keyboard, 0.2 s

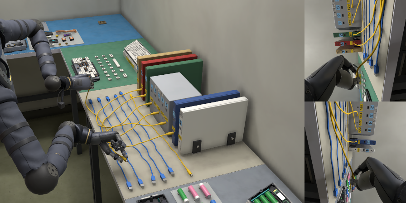R -102 907 1146, 65 56 -52, 71 -21 67, 0, tips 15 35 125, 16 56 127, 6 44 67, -10 42 59, -22 41 54. L -304 908 1689, 15 56 82, -98 20 5, 0, tips 15 -35 124, 16 -57 126, 7 -44 66, -10 -42 59, -21 -41 54. Base. Camera 983, 0 50 86, 100 -1 0

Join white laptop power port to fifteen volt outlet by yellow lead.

R> d16 r11 w8 k1 q8 j1 x1 thumb 0 2 -1 index 1 -2 -1 L> d24 r10 s11 e8 j1 x1 thumb -1 -2 0 index 0 2 0
